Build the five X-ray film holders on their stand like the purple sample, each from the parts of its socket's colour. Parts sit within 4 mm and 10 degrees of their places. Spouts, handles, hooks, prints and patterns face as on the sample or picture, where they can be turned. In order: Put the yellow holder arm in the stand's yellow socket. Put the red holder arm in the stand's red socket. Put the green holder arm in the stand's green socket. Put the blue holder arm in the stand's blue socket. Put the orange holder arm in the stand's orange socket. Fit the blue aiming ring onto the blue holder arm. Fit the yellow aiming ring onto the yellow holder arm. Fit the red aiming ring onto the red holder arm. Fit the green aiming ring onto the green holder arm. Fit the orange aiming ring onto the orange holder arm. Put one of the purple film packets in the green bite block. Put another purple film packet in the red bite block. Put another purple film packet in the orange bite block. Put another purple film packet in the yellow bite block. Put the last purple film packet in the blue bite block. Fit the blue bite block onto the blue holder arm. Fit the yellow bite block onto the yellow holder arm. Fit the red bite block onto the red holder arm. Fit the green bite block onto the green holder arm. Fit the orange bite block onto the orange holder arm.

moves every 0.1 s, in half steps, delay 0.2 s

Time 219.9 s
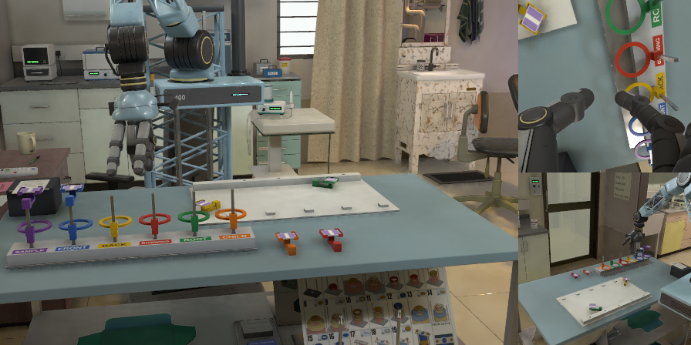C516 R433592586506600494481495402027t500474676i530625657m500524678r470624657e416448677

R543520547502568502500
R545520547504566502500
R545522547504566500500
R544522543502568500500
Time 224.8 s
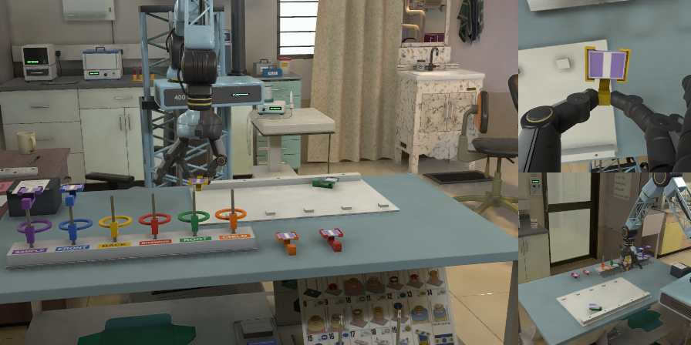C516 R461607612497600500400497493009t500482675i530604672m500515677r470604673e459444679

R470476459500434500500i500494502
R470476459498434498500
R470480459498432498500e435506491
R468482458500432500500e435510489
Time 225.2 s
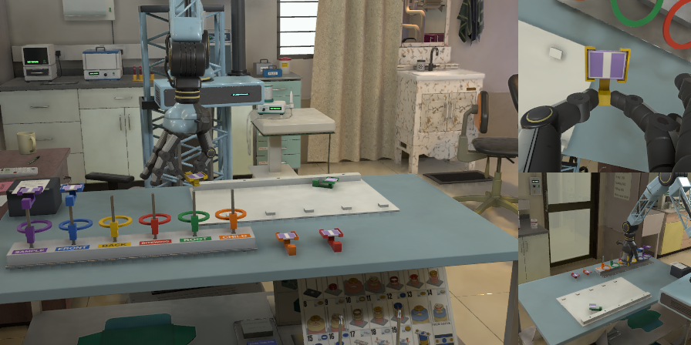C516 R454601602497600498419497442009t500482675i530595676m500515677r470602674e445444678

R469482456500434500500e439512489
R470482457498434498500
R470482457498434498500
R469484456500434500500
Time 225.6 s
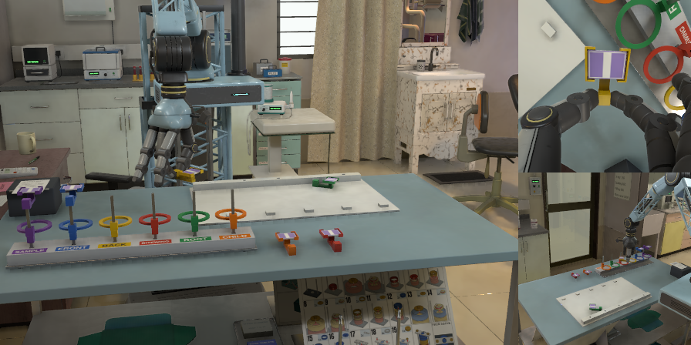C516 R448597593499600497456497410009t500482675i530594676m500515677r470602674e432446675

R471486457500432500500
R470486457498432500500
R468488458498434498500
R468488458500434500500
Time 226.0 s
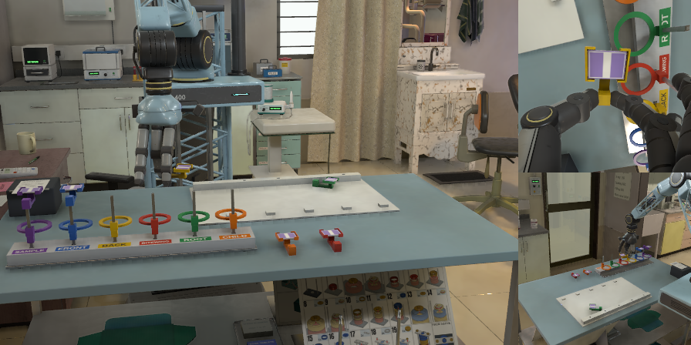C516 R442594585501600497497497400009t500482675i530594676m500515677r470602674e424450673

R468490456500432500500
R471490457500432500500
R470492459500434500500e448542482
R471492457500434500500e450544482
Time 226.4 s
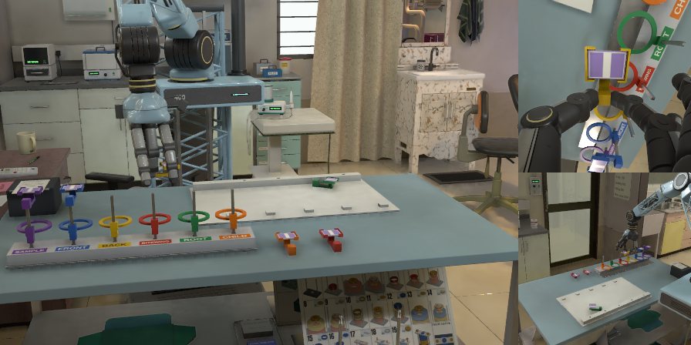C516 R435592575503600498550497414009t500482675i530594676m500515677r470602674e411458669

R469494456498432500500e458544481
R471494457498432500500
R470496457500434500500
R470498457500434500500
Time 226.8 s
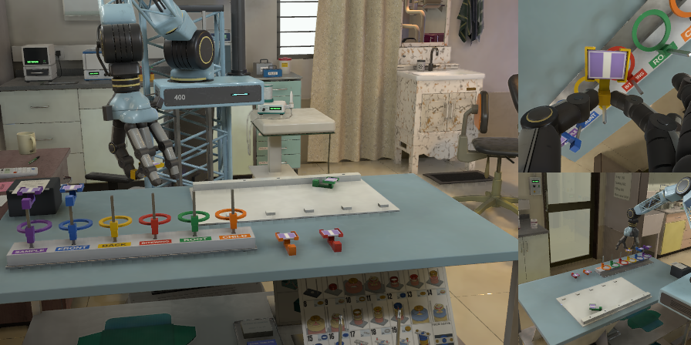C516 R429590566503600500585497448009t500482675i530594676m500515677r470602674e402467666

R469502456500434500500
R472504461500436500500
R476508463500442500500
R481512472498456500500
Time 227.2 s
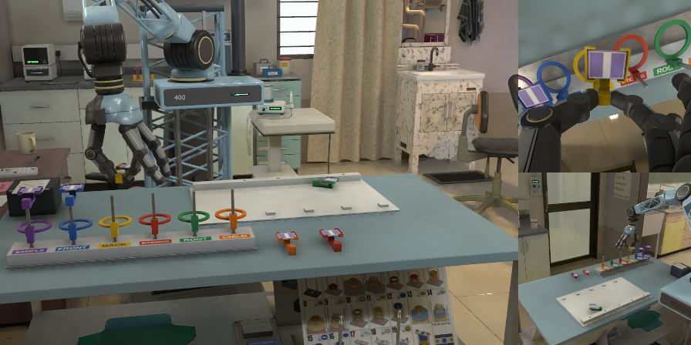C516 R423590558504600502599497487009t500482675i530594676m500515677r470602674e398475662

R488516481498472500500
R495510493500486502500
R500504498
hold
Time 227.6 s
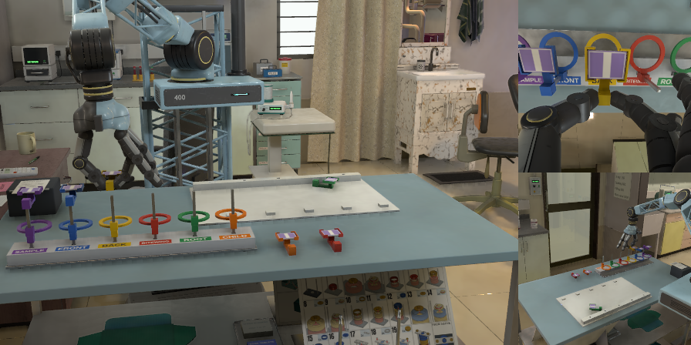C516 R419593553503600503599496516009t500482675i530594676m500515677r470602674e396485657

hold
R500508498504500498500
R502514498508500497500
R502518498506500497500
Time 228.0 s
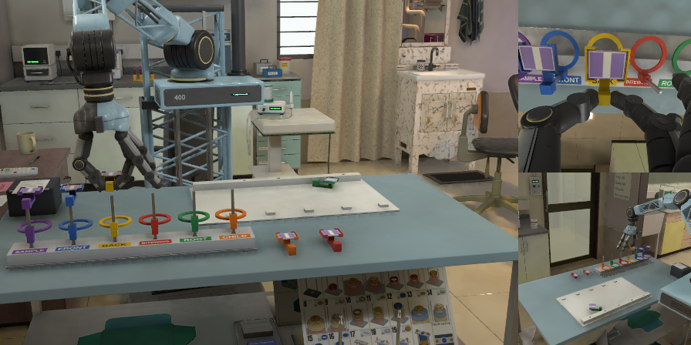C516 R419593553503600503599497516009t500482675i530594676m500515677r470602674e396484657

R500516500
R498516502e492514497
R500518500
R500522500
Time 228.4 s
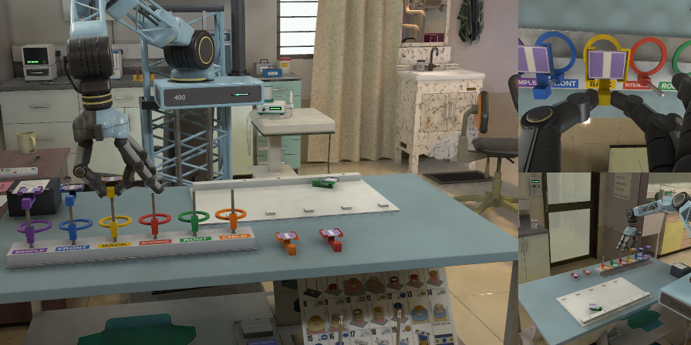C516 R420596553504600507598494516009t500482675i530594676m500515677r470602674e396489655

R502528500
R500532500
R500530500
R500524502
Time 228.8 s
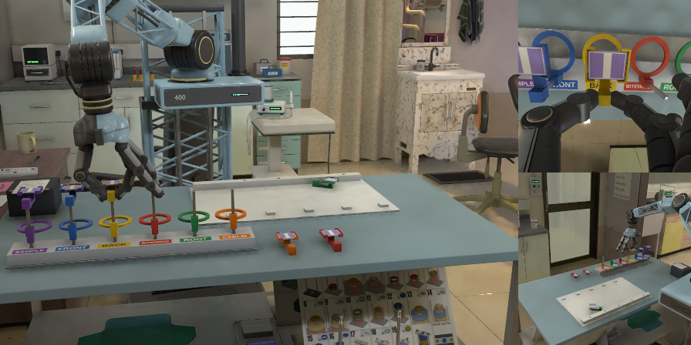C516 R420599553505600506598494516009t500482675i530594676m500515677r470602674e396491655

Rt500520491m500468483
R498516502
R498510500
R498508500
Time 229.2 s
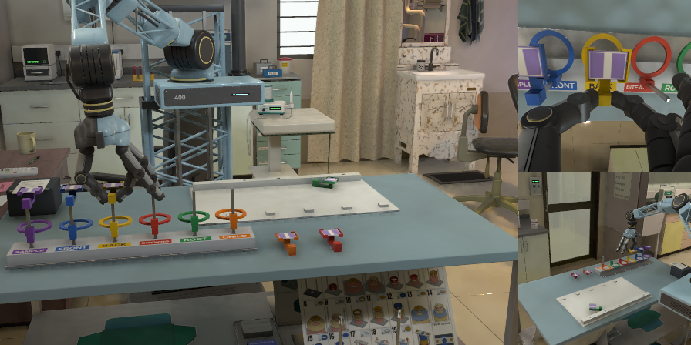C516 R420600552505600506598495516009t500483674i530594676m500515677r470602674e396491654

R500506502
R500506502
hold
hold
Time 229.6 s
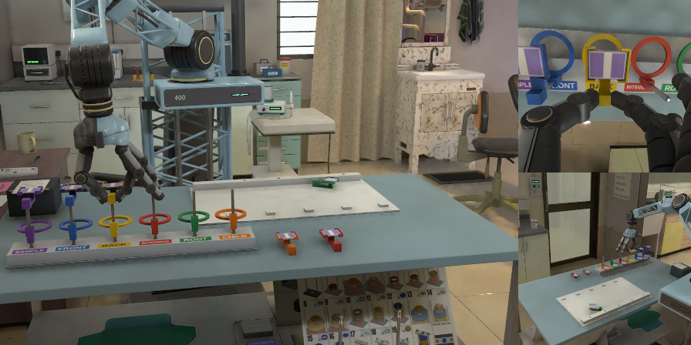C516 R420600553505600507598494516009t500483674i530594676m500515677r470602674e396491654

R500502500t500511496m500482493r500503498
R500498500t500499500m500499500r500501500
Rm500501500
hold
Rt500500499m500500499
R500498500t500499500i500502499m500501500
